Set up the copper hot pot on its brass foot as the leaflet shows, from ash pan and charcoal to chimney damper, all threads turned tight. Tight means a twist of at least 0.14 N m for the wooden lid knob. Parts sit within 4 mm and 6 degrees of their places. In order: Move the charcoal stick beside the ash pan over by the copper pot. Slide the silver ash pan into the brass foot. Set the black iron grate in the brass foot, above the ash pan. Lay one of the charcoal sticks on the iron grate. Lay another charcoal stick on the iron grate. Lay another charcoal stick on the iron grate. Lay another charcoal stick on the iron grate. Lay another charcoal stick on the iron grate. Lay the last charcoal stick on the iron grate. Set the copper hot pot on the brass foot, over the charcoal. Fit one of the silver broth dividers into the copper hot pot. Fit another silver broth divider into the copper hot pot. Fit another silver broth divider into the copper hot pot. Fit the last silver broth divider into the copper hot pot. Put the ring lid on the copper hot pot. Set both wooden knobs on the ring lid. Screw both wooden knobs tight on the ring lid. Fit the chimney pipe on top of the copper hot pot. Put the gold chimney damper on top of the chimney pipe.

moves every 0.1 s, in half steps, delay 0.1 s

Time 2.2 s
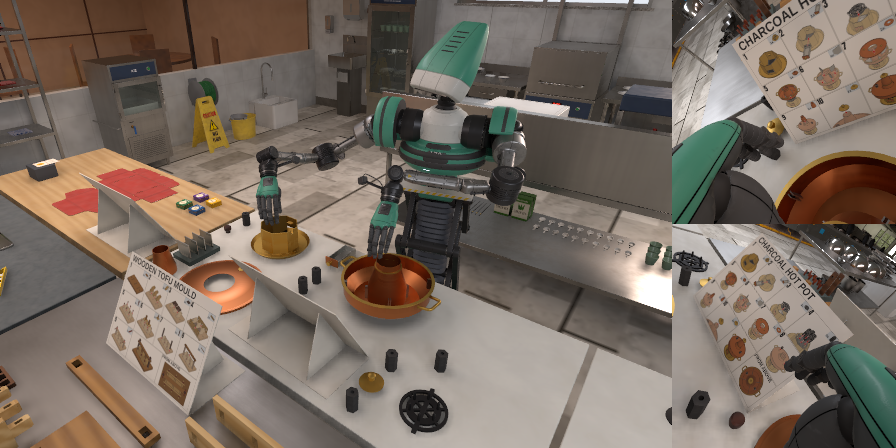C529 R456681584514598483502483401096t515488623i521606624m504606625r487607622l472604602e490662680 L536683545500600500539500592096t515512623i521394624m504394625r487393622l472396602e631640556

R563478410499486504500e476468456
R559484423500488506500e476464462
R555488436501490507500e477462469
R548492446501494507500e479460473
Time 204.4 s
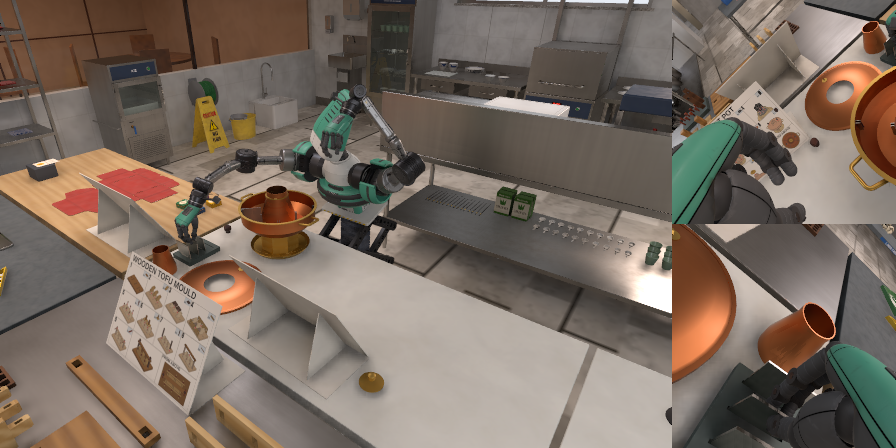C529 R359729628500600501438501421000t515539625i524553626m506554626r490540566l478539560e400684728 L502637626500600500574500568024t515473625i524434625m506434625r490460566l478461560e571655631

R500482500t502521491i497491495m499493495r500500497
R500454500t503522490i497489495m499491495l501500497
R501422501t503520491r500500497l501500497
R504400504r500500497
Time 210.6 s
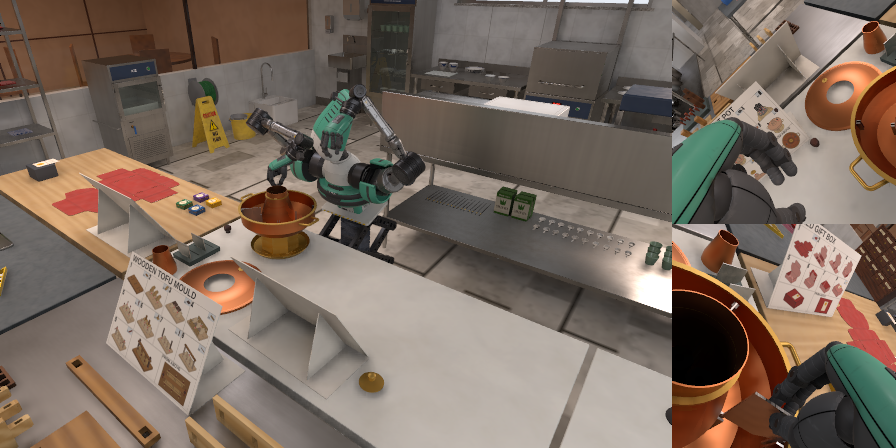C529 R442691675491600505401492490000t514542624i523554625m505554625r490543556l478542551e418642741 L502637626500600500574500568024t515473625i524434625m506434625r490460566l478461560e571655631

hold
hold
hold
R499500501496500499500
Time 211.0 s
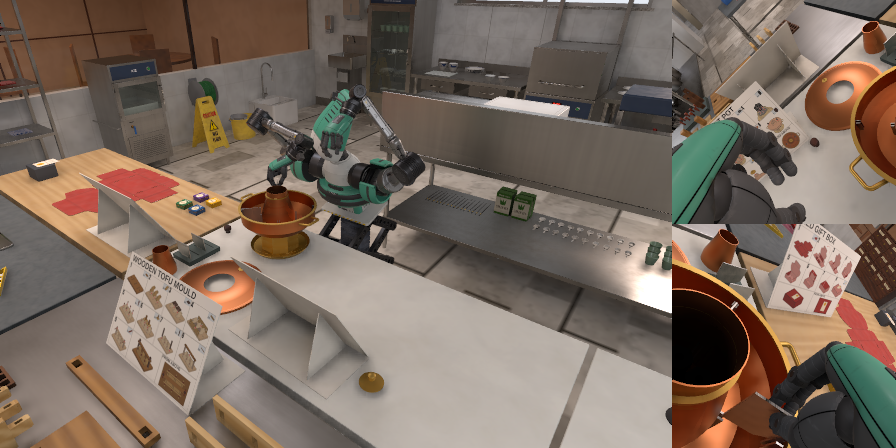C529 R442691675491600505401492490000t514542624i523554625m505554625r490543556l478542551e418642741 L501637626500600500574500568024t515473625i524434625m506434625r490460566l478461560e571655631

R497502503493500499500
R497504503493500499500
R499502501t502518493i498488495
R500502500
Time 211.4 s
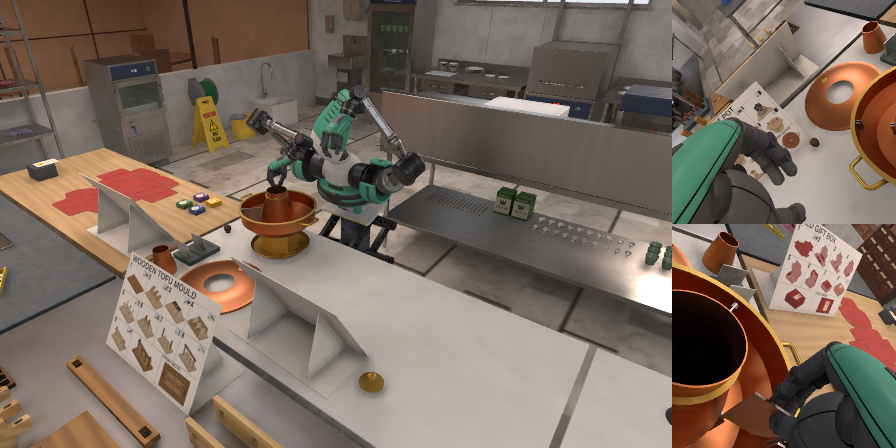C529 R442692675492600501401492490000t514542624i523554625m505554625r490543556l478542551e417643742 L501637626500600500574500568024t515473625i524434625m506434625r490460566l478461560e571655631

R503502500
R501502501
R499502501
R500502500
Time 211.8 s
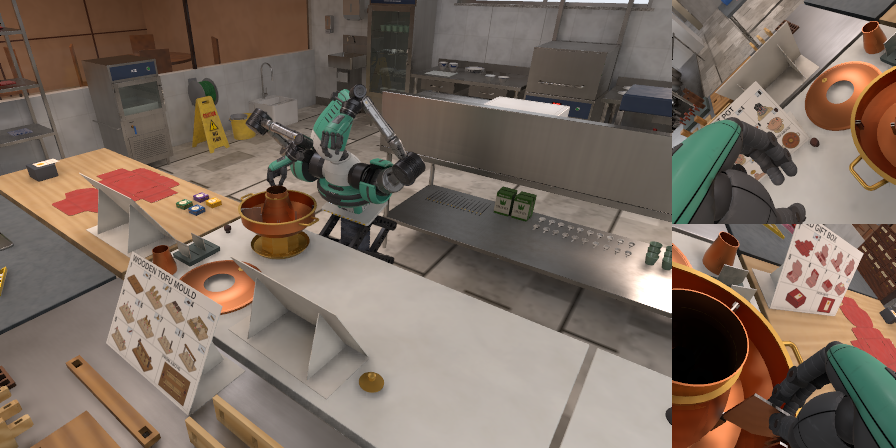C529 R442692675492600501401492490000t514541624i524553625m505554625r490543556l478542551e417643742 L502637626500600500574500568024t515473625i524434625m506434625r490460566l478461560e571655631

R503502500
R503504500
R500506500
R499506501
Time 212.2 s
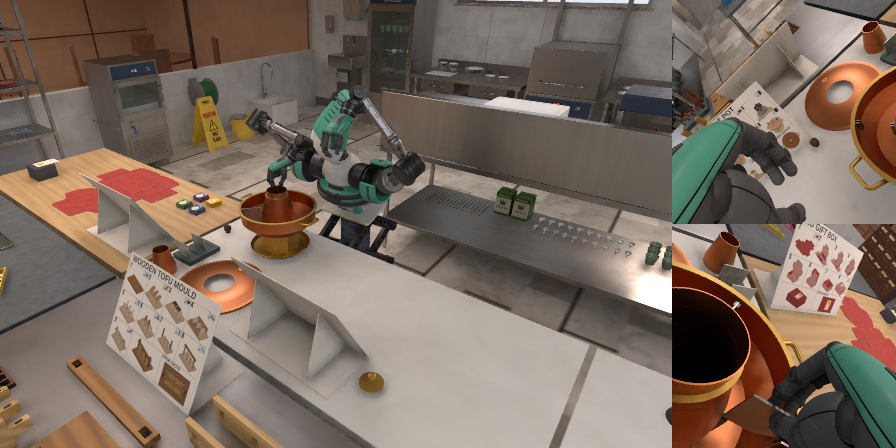C529 R442693674492600501401492490000t514541624i524553625m505554625r490543556l478542551e417643742 L502637626500600500574500568024t515473625i524434625m506434625r490460566l478461560e571655631

hold
hold
R499496504
R499490504
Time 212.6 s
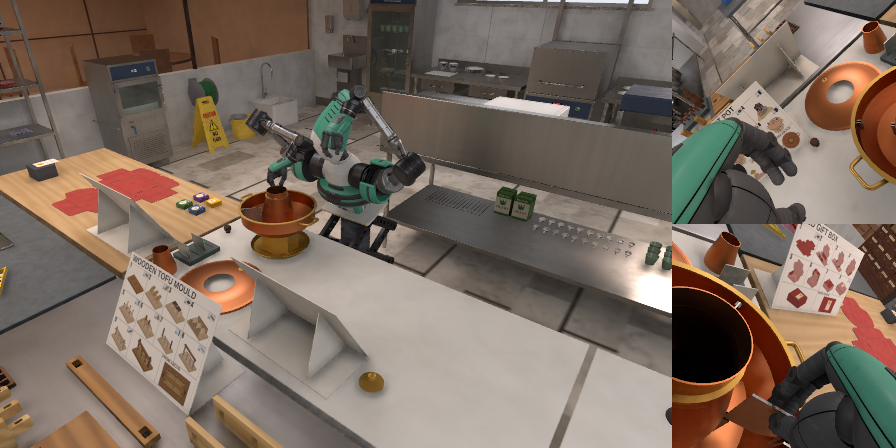C529 R442693674492600501401492490000t515541624i524553625m505554624r490543556l478542551e417643742 L502637626500600500574500568024t515473625i524434625m506434625r490460566l478461560e571655631

R499488504496504496500
R497488503490506493500
R499492501490504493500
R500496500496502496500
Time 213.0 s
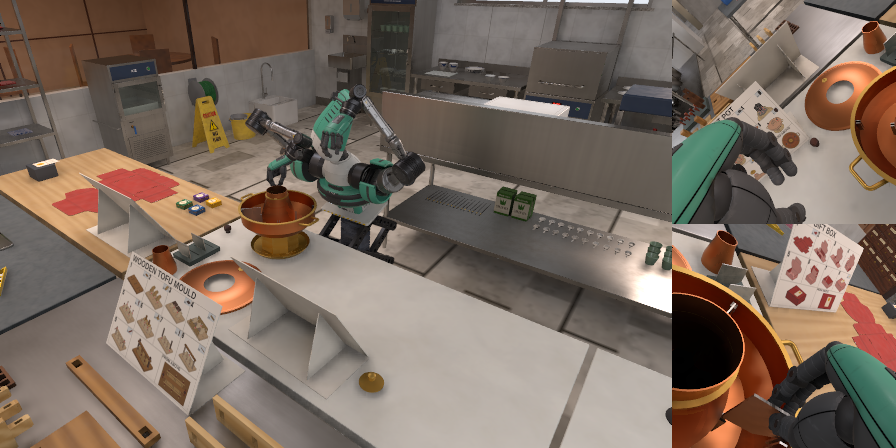C529 R441692675495600498400495493000t514541624i524553625m505554625r490543556l478542551e416643744 L502637626500600500574500568024t515473625i524434625m506434625r490460566l478461560e571655631

hold
hold
R503500500503500503500
R503500500506500503500
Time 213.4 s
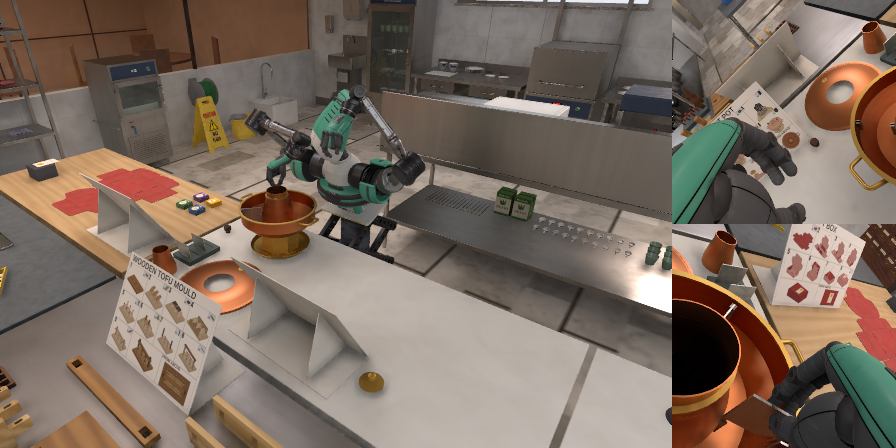C529 R441691675497600496400496494000t514541624i524553625m505554625r490543556l478542551e416644744 L502637626500600500574500568024t515473625i524434625m506434625r490460566l478461560e571655631

R500502500
R499504499
R500504500
R504502501
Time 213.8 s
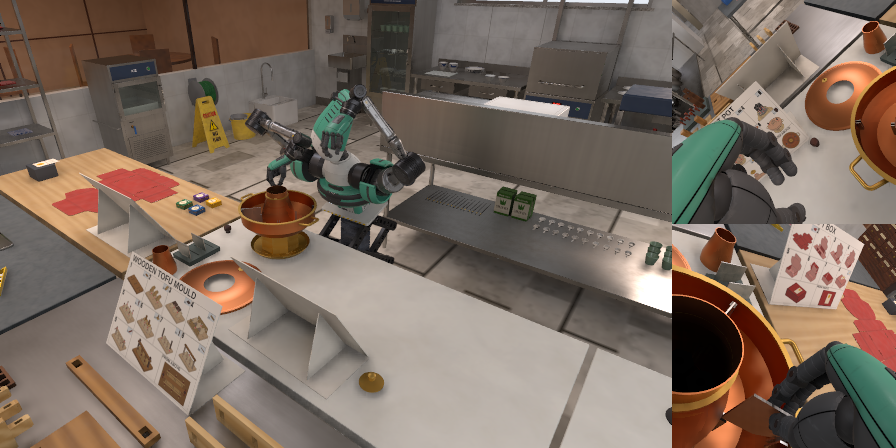C529 R441692675496600499400495493000t514541624i524553625m505554625r490543556l478542551e416644743 L502637626500600500574500568024t515473625i524434625m506434625r490460566l478461560e571655631

R501500501t503519492
R500500500
R500502500
hold
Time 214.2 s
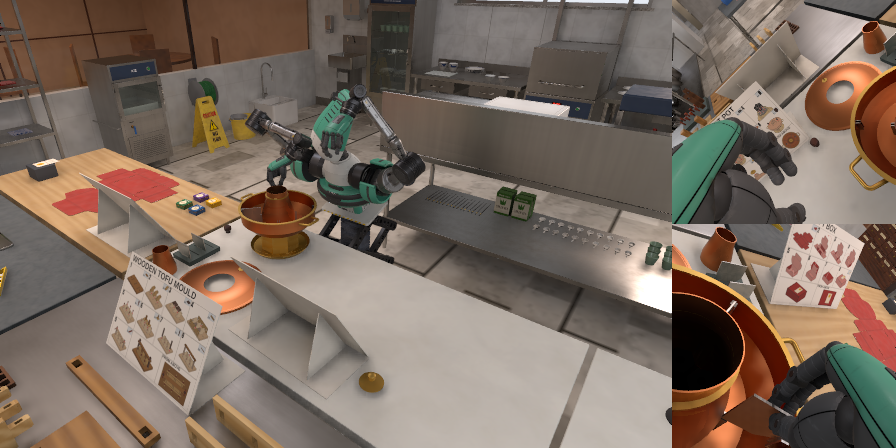C529 R442692675495600499400495493000t514541624i524553625m505554625r490543556l478542551e416644743 L502637626500600500574500568024t515473625i524434625m506434625r490460566l478461560e571655631

R501506501
R500508500
hold
hold
R499500499
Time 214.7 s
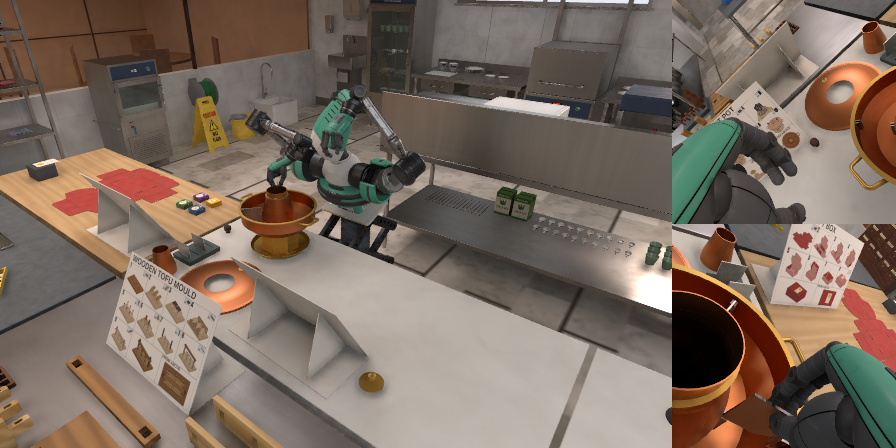C529 R442693675495600499400495494000t514541624i524553625m505554625r490543556l478542551e416644743 L502637626500600500574500568024t515473625i524434625m506434625r490460566l478461560e571655631

R499494499
R500492497504502501500
R501490499506502503500
hold
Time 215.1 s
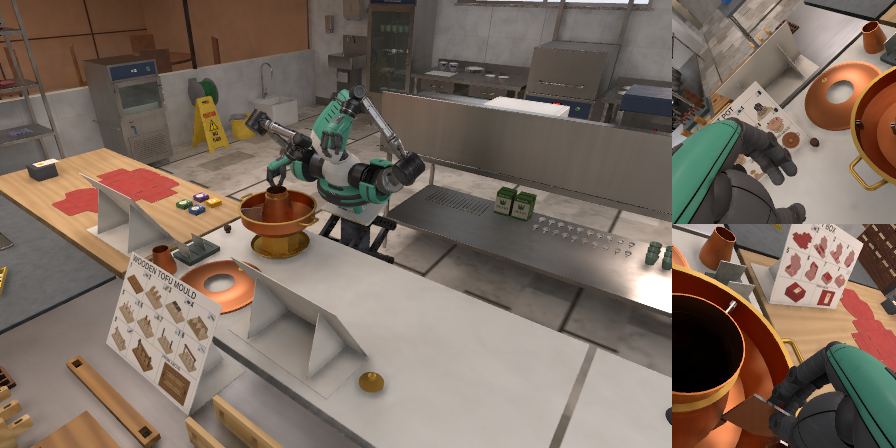C529 R442692675495600501400495494000t514541624i524553625m505554625r490543556l478542551e416644742 L501637626500600500574500568024t515473625i524434625m506434625r490460566l478461560e571655631

R501496501501500501500
hold
hold
hold
R500500500
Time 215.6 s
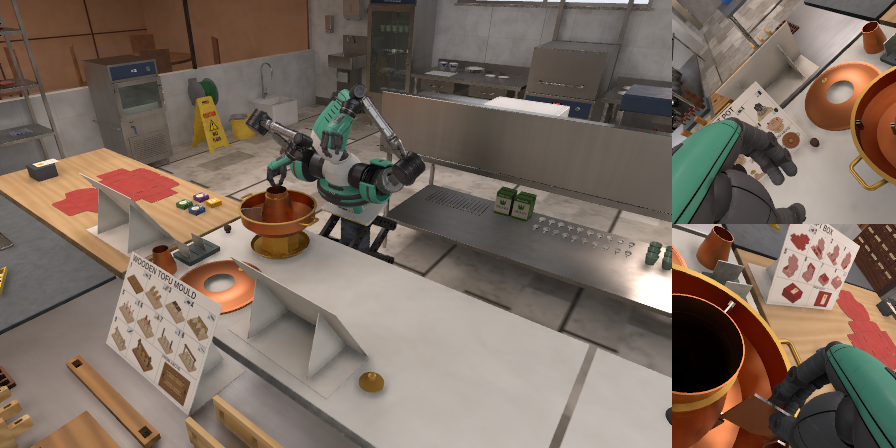C529 R442691675494600502400494494000t514541624i524553625m505554625r490543556l478542551e417643741 L501637626500600500574500568024t515473625i524434625m506434625r490460566l478461560e571655631

R497502500501500501500
R497504500e503496503
R500504500
R504502501
R501502501
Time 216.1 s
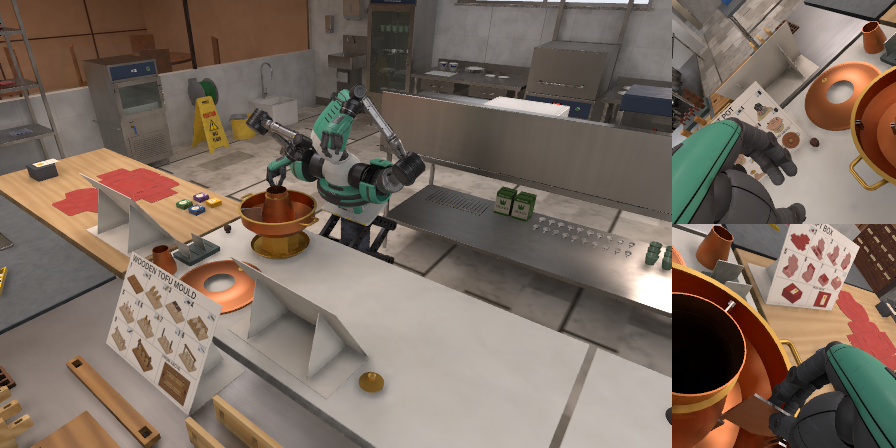C529 R441692675493600503400494494000t514541624i524553625m505554625r490543556l478542551e418642741 L502637626500600500574500568024t515473625i524434625m506434625r490460566l478461560e571655631

R499502501
hold
R501502501
R503504500
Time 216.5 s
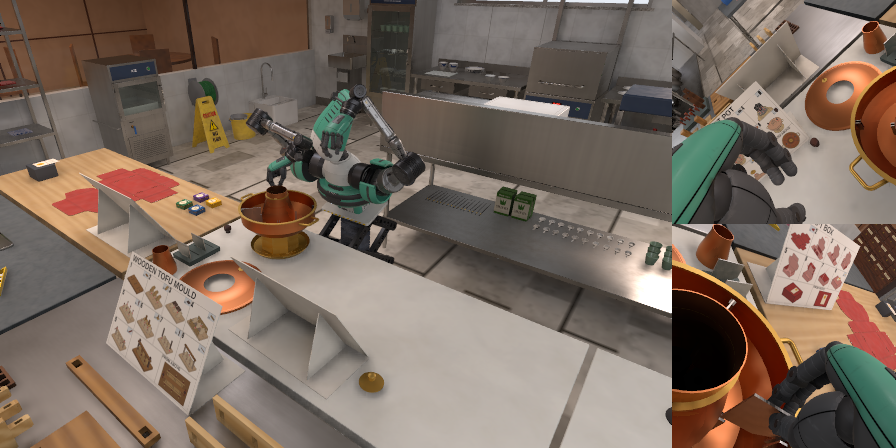C529 R441693675493600503400494494000t514541624i524553625m505554625r490543556l478542551e417643741 L502637626500600500574500568024t515473625i524434625m506434625r490460566l478461560e571655631

R501506499
hold
hold
hold
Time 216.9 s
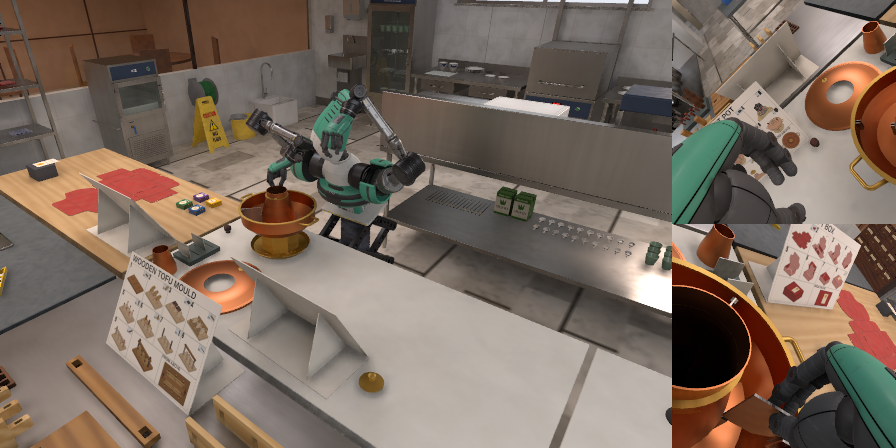C529 R441694674493600503400494494000t514541624i524553625m505554625r490543556l478542551e417643741 L501637626500600500574500568024t515473625i524434625m506434625r490460566l478461560e571655631

R501512501
R501526501
R500538500
R500540500
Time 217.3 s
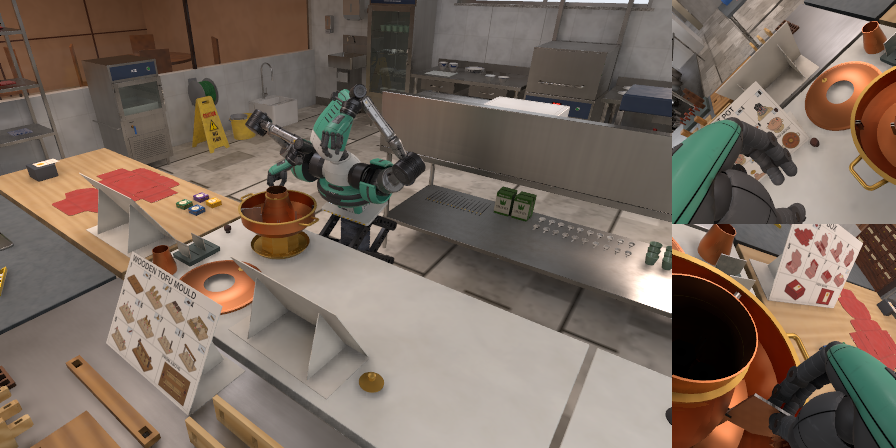C529 R442697675493600503400493494000t514541624i524553625m505554625r490543556l478542551e417644740 L502637626500600500574500568024t515473625i524434625m506434625r490460566l478461560e571655631

R500534503
R500524503
R500514500
hold
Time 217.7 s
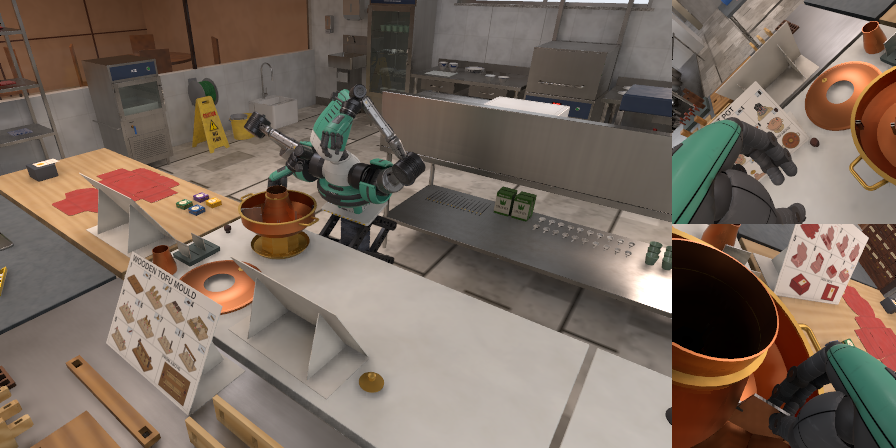C529 R441704675493600503400494494000t514541624i524553625m505554625r490543556l478542551e415646738 L502637626500600500574500568024t515473625i524434625m506434625r490460566l478461560e571655631

hold
R501500501
hold
Rt504519492i497488494m500492496
R500500500t503514495i498491496m500494497
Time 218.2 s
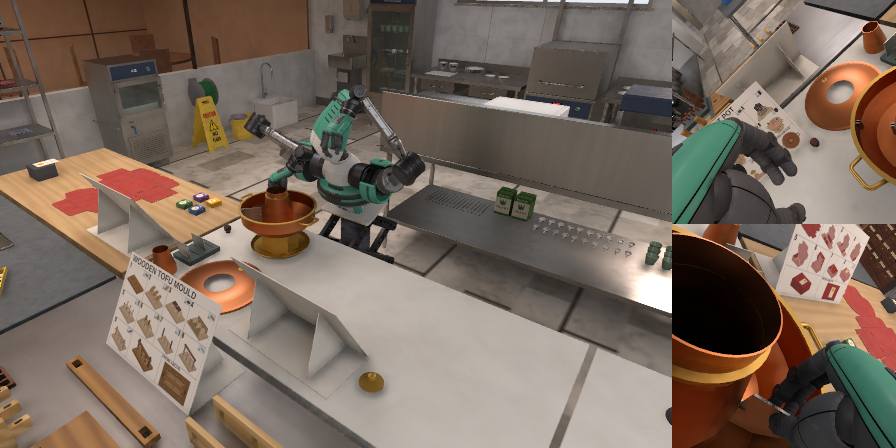C529 R442705675493600503400493494000t514541624i524553625m505554625r490543556l478542551e415646738 L502637626500600500574500568024t515473625i524434625m506434625r490460566l478461560e571655631

Rt501505498i499497499m500498499
R500498500t500499500i500501500m499500500
R500496500t500499500i500501500m500501500
R500492500t500499500i500502500m500502500
R500476500t500498500i500502500m500503500
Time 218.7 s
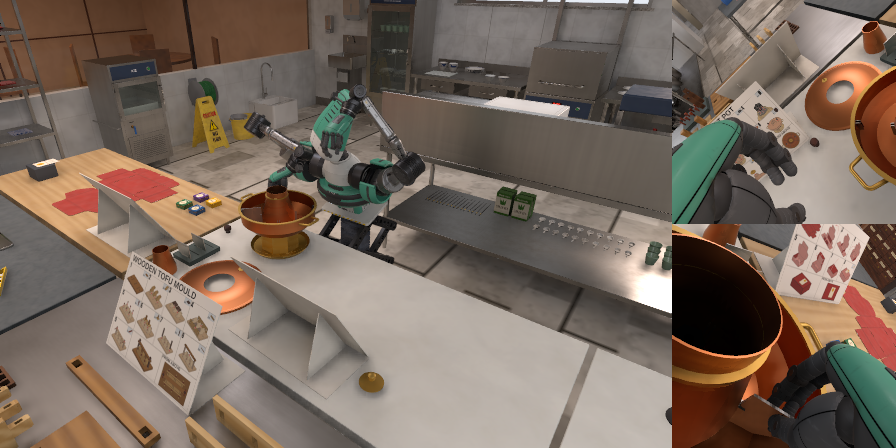C529 R442704675493600503400494494001t514539624i524554625m505556625r490543556l478542551e415646738 L502637626500600500574500568024t515473625i524434625m506434625r490460566l478461560e571655631

R501456501t500494500i500506500m500506500r500499501l500499501e509486514
R501436501t500492500i500507500m500506500r500499502e513480518
R500424503r500498506l500499504e514480520
R500430500m501502500r500499505l501497505
